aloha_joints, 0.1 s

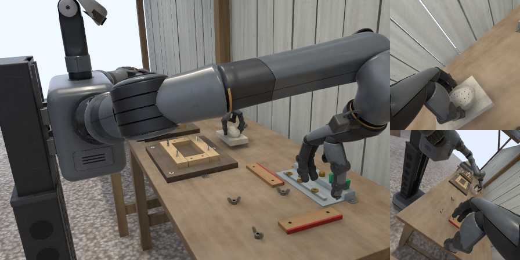R joints 71 107 -67 76 143 -104 -95, 422 -538 239, 0 0 -100, 0 100 0, 54, tips 17 12 124, 27 82 125, 6 82 125, -13 40 66. L joints 56 73 -66 109 50 -56 60, 637 251 62, -1 1 -100, -100 1 1, 42, tips 15 -14 124, 26 -74 125, 6 -70 125, -13 -42 57. Torso joints 612. Base. Camera 23 -981 542, 32 89 -32, 93 -36 -6
[0.970, 1.282, -1.153, 1.908, 0.875, -0.977, 1.049, 0.43, 0.015, -0.014, 0.124, 0.026, -0.074, 0.125, 0.006, -0.070, 0.125, -0.013, -0.042, 0.057, 1.234, 1.864, -1.161, 1.320, 2.496, -1.815, -1.659, 0.56, 0.017, 0.012, 0.124, 0.027, 0.082, 0.125, 0.006, 0.082, 0.125, -0.013, 0.040, 0.066, 0.612, 0.000, 0.000, 0.000]

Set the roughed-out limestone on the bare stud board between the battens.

[0.983, 1.341, -1.129, 1.953, 0.964, -0.934, 0.918, 0.28, 0.024, -0.069, 0.100, 0.023, -0.042, 0.114, 0.006, -0.041, 0.110, -0.013, -0.041, 0.057, 1.233, 1.868, -1.162, 1.323, 2.498, -1.814, -1.661, 0.56, 0.017, 0.012, 0.124, 0.027, 0.082, 0.125, 0.006, 0.082, 0.125, -0.013, 0.041, 0.066, 0.612, 0.000, 0.000, 0.000]
